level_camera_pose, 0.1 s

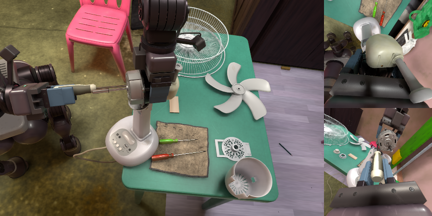R -173 421 275, 97 4 22, 19 -69 -70, 25. L 20 393 295, -2 97 -23, 24 -22 -95, 74. Camera 1447, 9 86 51, 99 -10 0
R457605319597504522519431430025 L505598324498597477524478405074

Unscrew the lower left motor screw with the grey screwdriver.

R457606320597504523523475406000 L505598324496597477525479405065
